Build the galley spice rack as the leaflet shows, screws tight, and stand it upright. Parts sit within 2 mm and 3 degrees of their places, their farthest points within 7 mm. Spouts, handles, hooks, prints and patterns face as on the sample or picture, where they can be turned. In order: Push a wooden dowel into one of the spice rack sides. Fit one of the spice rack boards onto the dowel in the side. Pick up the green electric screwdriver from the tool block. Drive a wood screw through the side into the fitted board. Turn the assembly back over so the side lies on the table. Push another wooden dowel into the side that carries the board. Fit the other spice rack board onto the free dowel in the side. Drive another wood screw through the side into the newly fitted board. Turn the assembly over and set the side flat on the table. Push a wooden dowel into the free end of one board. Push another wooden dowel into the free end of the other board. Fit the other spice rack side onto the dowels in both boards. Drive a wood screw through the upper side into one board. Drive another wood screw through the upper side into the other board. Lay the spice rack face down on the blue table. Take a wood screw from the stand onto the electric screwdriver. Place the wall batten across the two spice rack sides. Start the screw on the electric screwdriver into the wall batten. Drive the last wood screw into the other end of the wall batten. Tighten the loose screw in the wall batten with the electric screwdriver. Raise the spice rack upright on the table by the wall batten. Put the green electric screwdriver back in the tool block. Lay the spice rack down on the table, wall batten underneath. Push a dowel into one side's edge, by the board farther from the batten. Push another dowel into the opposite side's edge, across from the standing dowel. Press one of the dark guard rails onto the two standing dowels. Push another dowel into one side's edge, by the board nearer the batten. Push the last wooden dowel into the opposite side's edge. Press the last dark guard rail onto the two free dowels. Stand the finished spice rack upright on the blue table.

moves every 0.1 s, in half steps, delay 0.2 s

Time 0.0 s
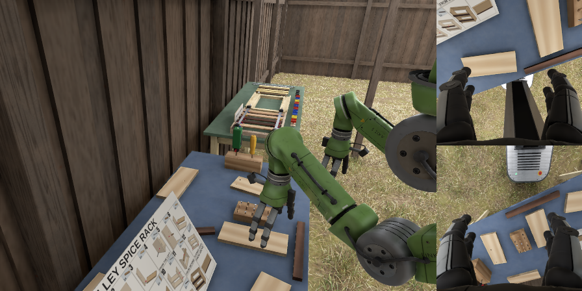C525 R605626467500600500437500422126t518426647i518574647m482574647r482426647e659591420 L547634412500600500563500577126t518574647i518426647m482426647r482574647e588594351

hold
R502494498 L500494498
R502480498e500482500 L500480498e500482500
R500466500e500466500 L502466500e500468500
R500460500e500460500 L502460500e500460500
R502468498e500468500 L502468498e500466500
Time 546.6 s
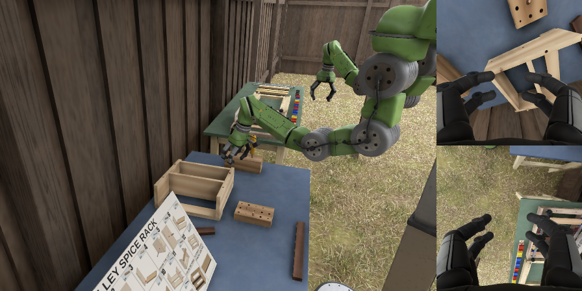C525 R645607642497600505401497516060t519462646i518538647m482538646r482462647e669569568 L524644526481598510435494425044t518530631i518470631m482470631r482529631e590595465

B506528461
B509539447
B512546436
B513551430
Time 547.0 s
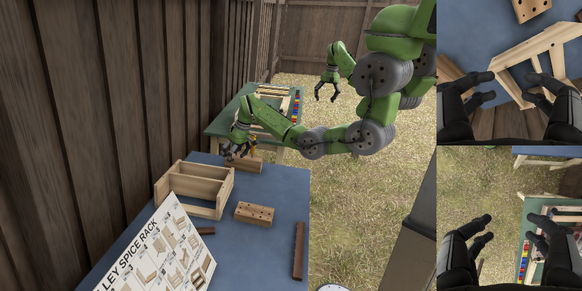C525 R652607640497600505403496523060t519462646i518538647m482538646r482462647e670569565 L524644532481598510430494429044t518530631i518470631m482470631r482529631e585595467

B513551429
B512549432
B512543438
B509536449
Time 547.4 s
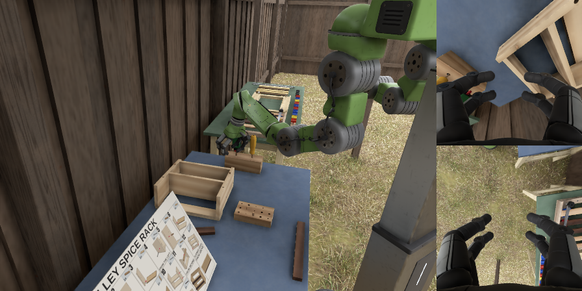C525 R667606628499600506409497541060t519462646i518538647m482538646r482462647e671569552 L520644547484598514417495444044t518530631i518470631m482470631r482529631e569595473

B506526463
B503514480
hold
hold
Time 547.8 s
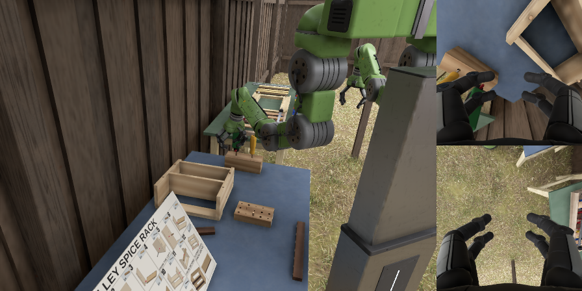C525 R678607618500600506416497555060t519462646i518538647m482538646r482462647e671569542 L521645561486598516410495457044t518530631i518470631m482470631r482529631e558595479

hold
hold
hold
hold
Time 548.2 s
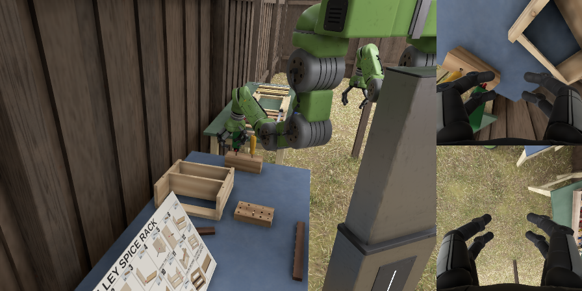C525 R681607618500600506417496556060t519462646i518538647m482538646r482462647e671569541 L522644562486598517409494458044t518530631i518470631m482470631r482529631e557595480

L507512489502490504500
L527526482505478508500
L544538473507468512500
L554546466511458513500
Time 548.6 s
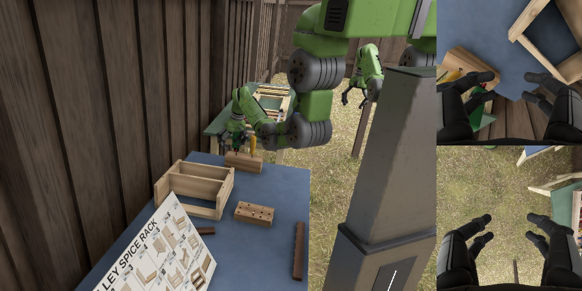C525 R680607618500600506417497556060t519462646i518538647m482538646r482462647e671569541 L522644562486598517410494458044t518530631i518470631m482470631r482529631e558596479

L564558451513448513500
L571564438515442513500
L570562424519438509500
L568556413522436504500
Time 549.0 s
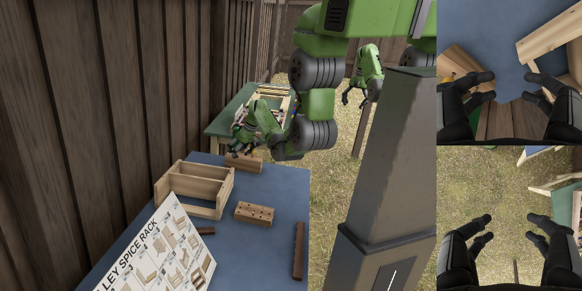C525 R680607618500600506417497556060t519462646i518538647m482538646r482462647e671569541 L533655555471594517428490431044t518530631i518470631m482470631r482529631e566601468

L565548401524438498500
L562540393524438494500
L560534387521438490500
L557530385521440486500
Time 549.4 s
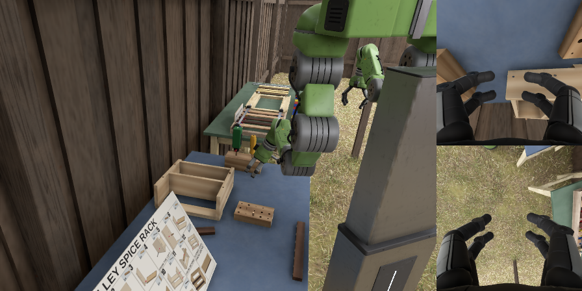C525 R680607618500600505417497556060t519462646i518538647m482538646r482462647e671569541 L548667537460591515466501406044t518530631i518470631m482470631r482529631e570605450

L558526387519440483500
L558524387517440481500
L558520387515440481500
L558518387510438479500
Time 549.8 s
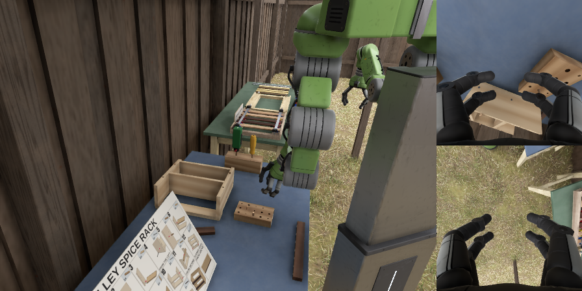C525 R680607617500600506417497556060t519462646i518538647m482538646r482462647e671569542 L560673513462592512510517402044t518530631i518470631m482470631r482529631e566602432

L558516389506438475500
L558512391504438474500
L556506395504436474500
L552500400502436474500
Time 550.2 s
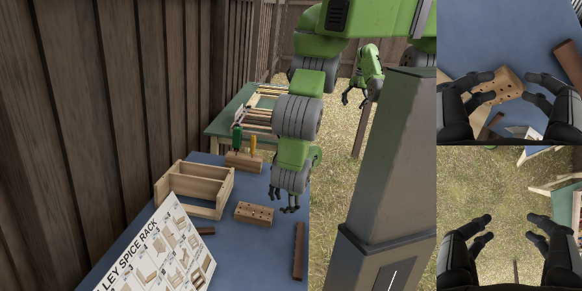C525 R680607618500600506417497556060t519462646i518538647m482538646r482462647e671569542 L571677493469595507548522415044t518530631i518470631m482470631r482529631e556596421

L542494417500442474500
L531488433500448476500
L521488454502456478500
L512492473503466482500
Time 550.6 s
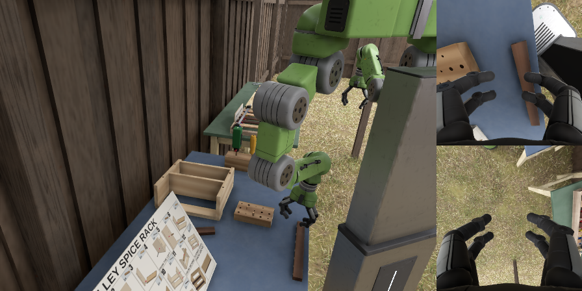C525 R680607618500600506417497556060t519462646i518538647m482538646r482462647e671569542 L583678470487599500586511450044t518530631i518470631m482470631r482529631e541591416

L507506485501480490500
L504520494
L502518498
L502508500
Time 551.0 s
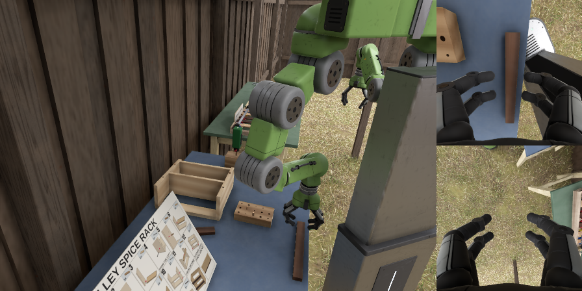C525 R680607618500600506417497556060t519462646i518538647m482538646r482462647e671569542 L586676463499600500596501472044t518530631i518470631m482470631r482529631e533590412

Le491532493
L500500498
L500504496
L502520498
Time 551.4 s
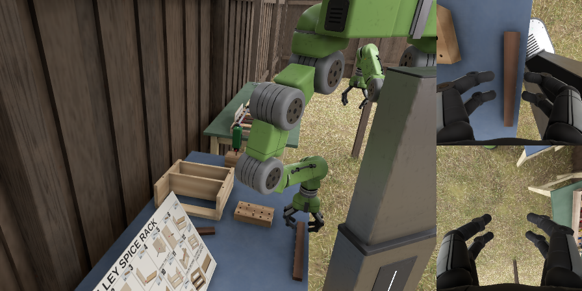C525 R680607618500600506417497556060t519462646i518538647m482538646r482462647e671569542 L586679463500600500596500473044t518530631i518470631m482470631r482529631e534591413

L506538498
L506548498
L502550498502502500500
L500540498
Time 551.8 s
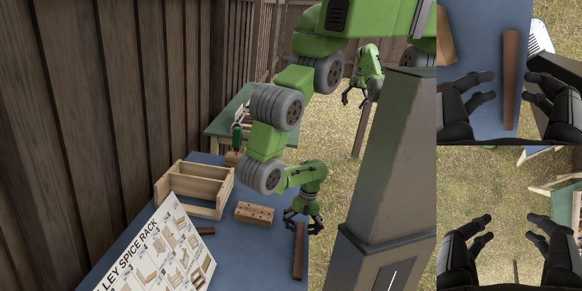C525 R680607617500600506417497556060t519462646i518538647m482538646r482462647e671569542 L587683463500600500596500473044t518530631i518470631m482470631r482529631e534593414

L500530498
L500516498
Le499520492
Le497516490
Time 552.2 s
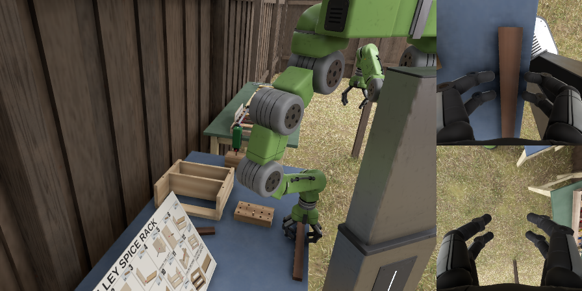C525 R680607618500600506417497556060t519462646i518538647m482538646r482462647e671569542 L587692463499600500596501472044t518530631i518470631m482470631r482529631e535596417

Le499514492
Le500512494
Le500512494
Lt500497500i500503500m500503500r500497500
Lt500491500i500508500m500509500r500492500
Lt500488500i500512500m500512500r500488500
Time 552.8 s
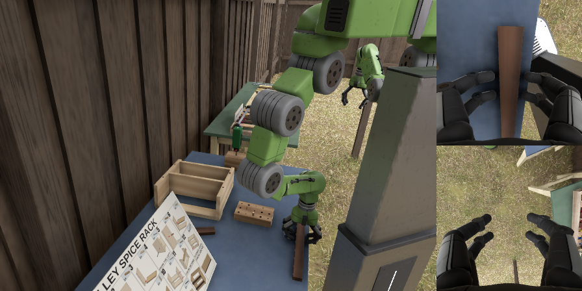C525 R680607618500600506417497556060t519462646i518538647m482538646r482462647e671569542 L587693463500600500596500472044t518530631i518470631m482470631r482529631e535597416

L502500500500500498500t500490500i500512500m500512500r500488500
Lt500493500i500505500m500505500r500495500
Lt500503498i500505497m500505497r500496497
L500500498t500497495i500514492m500515491r500486492
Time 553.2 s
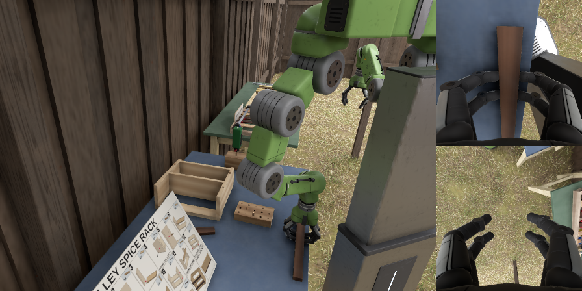C525 R680607618500600506417497556060t519462646i518538647m482538646r482462647e671569542 L587693463500600500596500472026t518520631i518478631m482479632r482521631e536597416

Lt500491492i500523486m500523485r500478486
Lt500487492i500522487m500523486r500476485
Li500520489r500476486
hold
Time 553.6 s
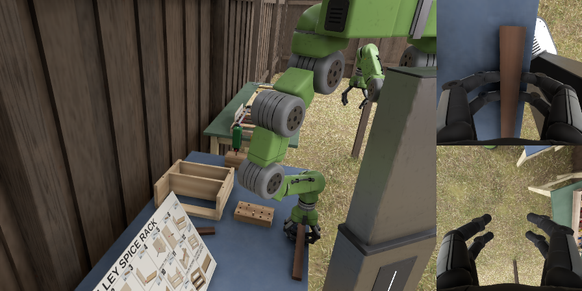C525 R680607617500600506417497556060t519462646i518538647m482538646r482462647e671569542 L587693463501600500596500472025t518522630i518481629m482480630r482521630e536597416

L500496498t501488494
L500480498e496500496
L500464500498500500500e495498492
L498462504494508504500e517502489
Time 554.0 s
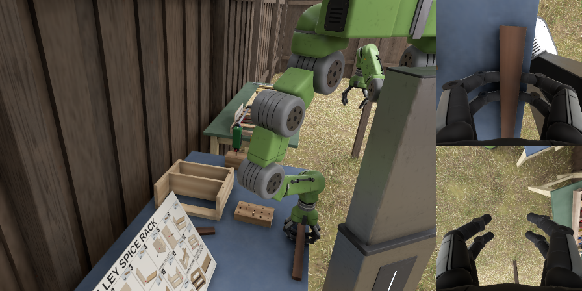C525 R680607618500600506417497556060t519462646i518538647m482538646r482462647e671569542 L587692463500600500596500472025t518521629i518481629m482480630r482521630e536597416

L497470514487518507500e544510495
L491478537481528512500e577526504
L481482560479536514500e596536523
L466474579479540512500e597538537
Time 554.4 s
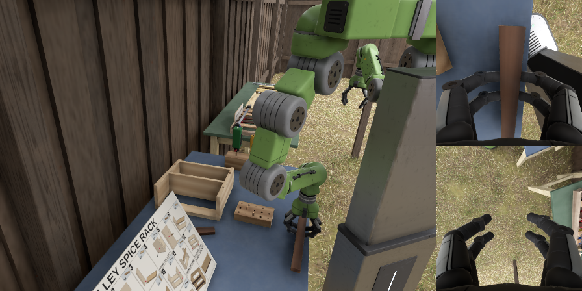C525 R680607618500600506417497556060t519462646i518538647m482538646r482462647e671569542 L587686465498600496594501467025t519521629i518481629m482481630r482521630e539597414

L453466590481542510500
L441462595484542505500
L437462595486542503500
L433468595488542501500
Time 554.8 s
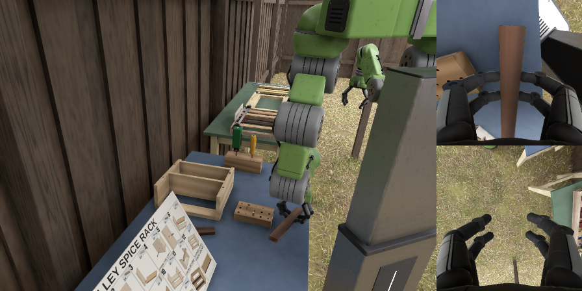C525 R680607617500600506417497556060t519462646i518538647m482538646r482462647e671570542 L580680480488598484581501442025t519521629i518481629m482481630r482521630e558604420

L433474595488540499500
L431476594488540499500
L431476594490540497500
L429472592490540495500
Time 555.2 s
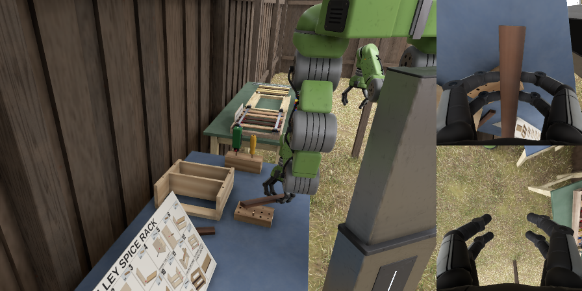C525 R680607618500600506417497556060t519462646i518538647m482538646r482462647e671570542 L566674500483596479560493421025t519521629i518481629m482481630r482521630e569608436

L425470588492540495500
L416466577495542490500
L406462561497542486500
L397462542503542484500
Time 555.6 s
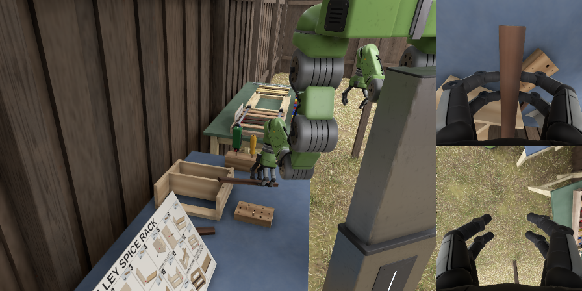C525 R680607618500600506417497556060t519462646i518538647m482538646r482462647e671570541 L551668519480595476535484408025t519521629i518481629m482481630r482521630e569609457

L394466526507540481500
L399470512509536481500
L408476501511532481500
L421482496511528485500
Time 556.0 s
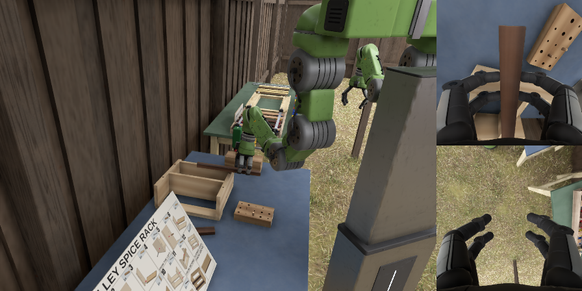C525 R680607618500600506417497556060t519462646i518538647m482538646r482462647e671570541 L533662529485597481508482402025t519521629i518481629m482481630r482521630e563607467

L433484495509522487500
L452488496507516491500m501522488r501476485
L466492497506512494500
L484496497
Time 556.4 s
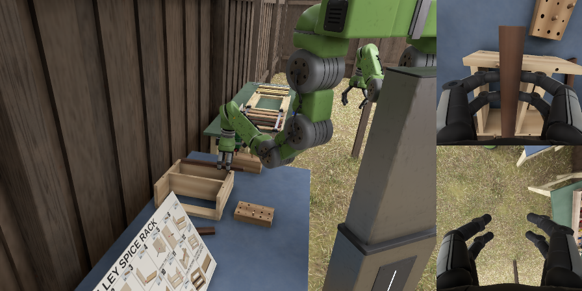C525 R680607618500600506417497556060t519462646i518538647m482538646r482462647e671570541 L514657530496599490482490402025t519521629i518481629m482481630r482521630e556606470

L494496498
hold
hold
L494500506
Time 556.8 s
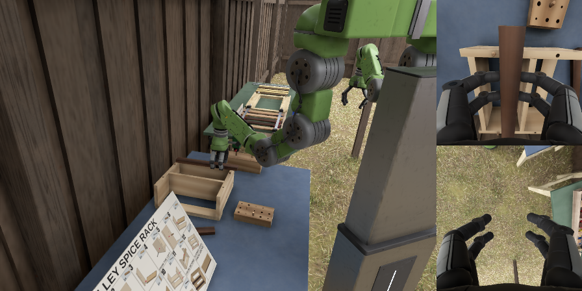C525 R680607618500600506417497556060t519462646i518538647m482538646r482462647e671570541 L509656530499600493476493403025t519521629i518481629m482481630r482521630e553605471

L489504519
L482508527500500502500
L480512532
L480516530
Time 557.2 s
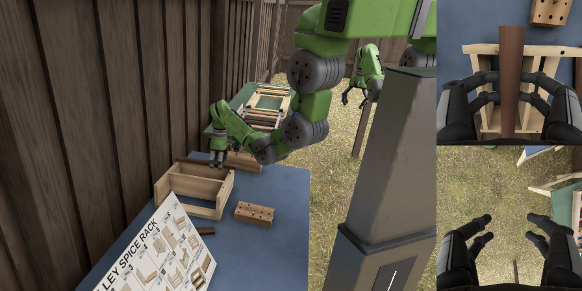C525 R680607617500600506417497556060t519462646i518538647m482538646r482462647e671570541 L508657532498600493476493403025t519521629i518481629m482481630r482521630e552605473

L484520523
L491524511
L496522500
L500518496
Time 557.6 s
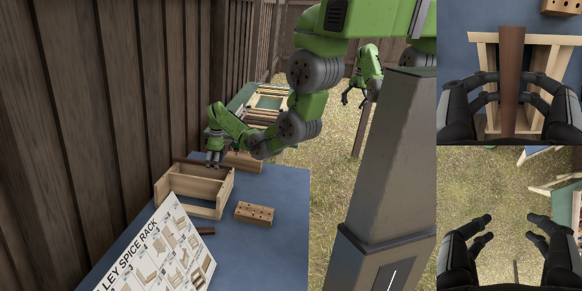C525 R680607618500600506417497556060t519462646i518538647m482538646r482462647e671570541 L504661538498600492476492403025t519521629i518481629m482481630r482521630e548603479

L500512498
L498508498
L496502498
L498500500
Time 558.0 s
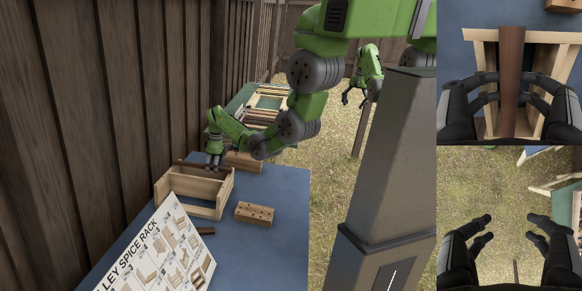C525 R680607617500600506417497556060t519462646i518538647m482538646r482462647e671570541 L503665539498600493476492403025t519521629i518481629m482481630r482521630e548604479

L502500502i501520488m501522487r501476484
L504502500i501520489m501522487r501476484
L506500498
L506500494
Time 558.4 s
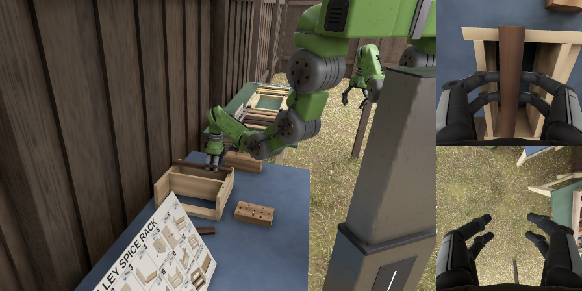C525 R680607618500600506417497556060t519462646i518538647m482538646r482462647e671570541 L503666539497600493476492403025t519521629i518481629m482481630r482521630e548604479

L503502492
L499500492
L498502494
L498504496
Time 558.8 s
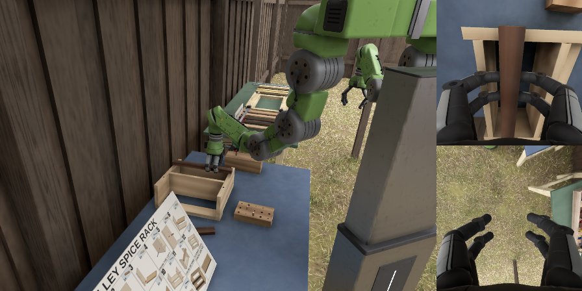C525 R680607618500600506417497556060t519462646i518538647m482538646r482462647e671570541 L503666539498600493476493403025t519521629i518481629m482480630r482521630e548604479

L500506498t499489495i501520489m501522487r501476484
Li501520489m501522487r501476484
Li501520489m501522487r501476484
Li501520489m501522487r501476484
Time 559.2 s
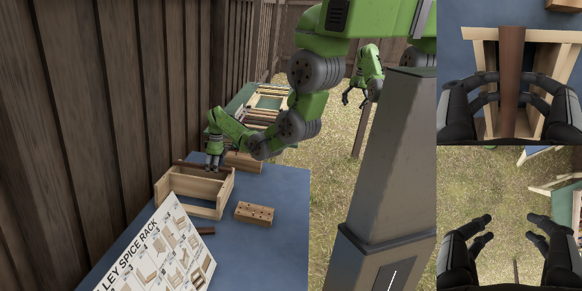C525 R680607617500600506417496556060t519462646i518538647m482538646r482462647e671570541 L503666539498600493476493403025t519521629i518481629m482481630r482521630e548604479

Li501520489m501522487r501476484
L500500498i501520489m501522487r501476484
Li501520489m501522487r501476484
Li501520489m501522487r501476484
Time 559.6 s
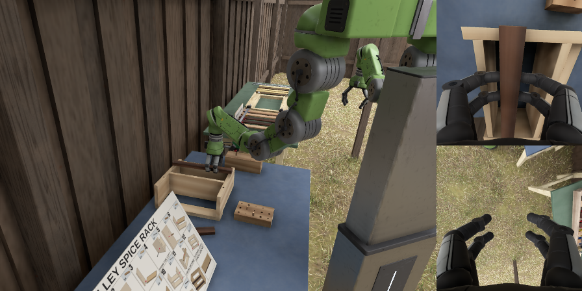C525 R680607618500600506417497556060t519462646i518538647m482538646r482462647e671570541 L504666539498600493477493403025t518521629i518481629m482480630r482521630e548604479

Li501520489m501522487r501476484
Li501520490m501522487r501476484
hold
hold
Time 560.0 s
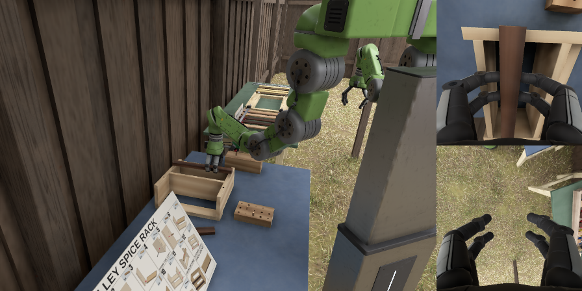C525 R680607618500600506417497556060t519462646i518538647m482538646r482462647e671570541 L504666539498600493477493403025t518521629i518481629m482480630r482521630e548604479

hold
L500496498
hold
hold
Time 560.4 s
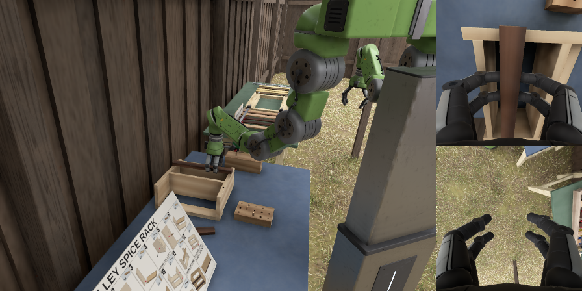C525 R680607618500600506417497556060t519462646i518538647m482538646r482462647e671570541 L504666539498600493476493403025t518521629i518481629m482480630r482521630e548604479

hold
hold
hold
hold
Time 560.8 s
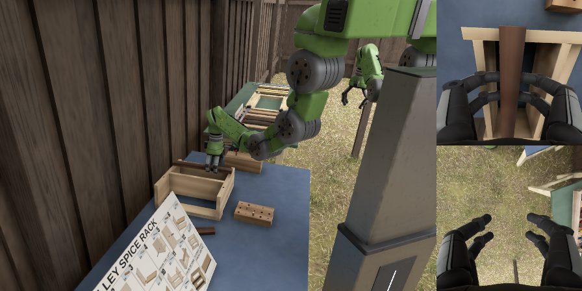C525 R680607618500600506417497556060t519462646i518538647m482538646r482462647e671570541 L504666539498600493476493403025t518521629i518481629m482480630r482521630e548604479

hold
L500502498t500494498i501512495m501513494r501485492
L500506498t500499500i500502500m500502500r500498500
L500504498t500501500i500499500m500499500r500501500
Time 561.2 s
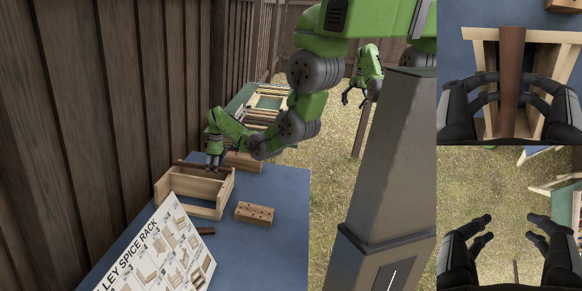C525 R680607618500600506417497556060t519462646i518538647m482538646r482462647e671570541 L504666539498600493476493403025t518521629i518481629m482480630r482521630e548604479

L500502498t500502500r500501500
Lt500502500i500498500m500498500r500501500
L500498498t500503500i500498500m500498500r500502500
L500490498t500505501i500493500m500493500r500505500
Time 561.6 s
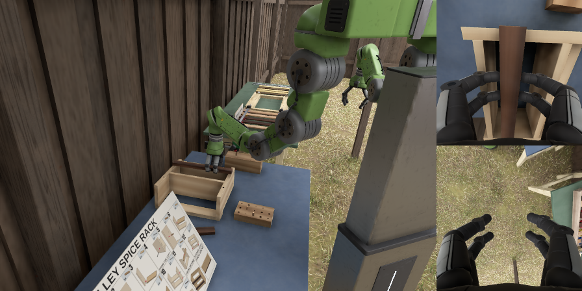C525 R680607618500600506417497556060t519462646i518538647m482538646r482462647e671570541 L504666539498600493476493403028t518523630i518479630m482479630r482523630e548604479

L500482496t501504501i500494501m500494500r500505500
L502476496t501502500m500496500r500503500
L502474496t501500500
L500476498
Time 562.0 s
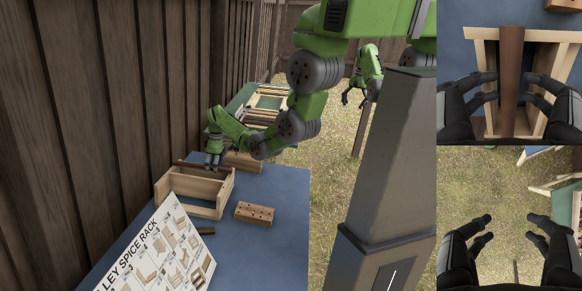C525 R680607618500600506417497556060t519462646i518538647m482538646r482462647e671570541 L503664539498600493476492403038t518528631i518474630m482473630r482527630e548604479

L500482498
hold
L500496498
L500498498
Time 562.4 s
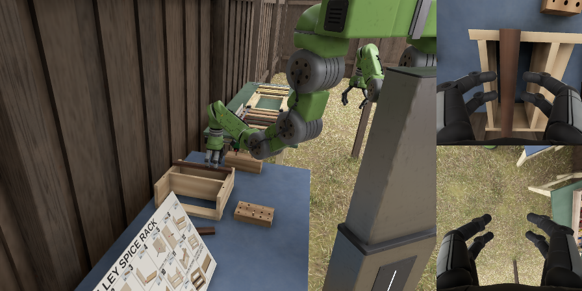C525 R680607618500600506417497556060t519462646i518538647m482538646r482462647e671570541 L504660539497600493476493403039t519528630i518473631m482473630r482528630e548603479

hold
L498498498t500496500i500503500m500503500r500497500
L486496501502500504500t500491500i500508500m500508500r500492500
L470494506503500508500t500488500i500512500m500512500r500488500
L451494510503502512500t500499499i500503499m500503499r500497499
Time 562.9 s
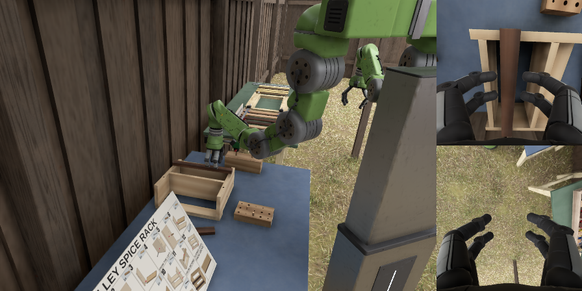C525 R680607618500600506417497556060t519462646i518538647m482538646r482462647e671570541 L503659539497600493476493403036t519526630i518474631m482474630r482526630e548603479

L437494513503502516500t500493496i500514493m500514493r500486493
L421494518506502520500t500502500i500503500m500503500r500497500
L411494521506502522500t500499502i500503502m500503502r500497502
L405494521506502524500t500499503r500501504
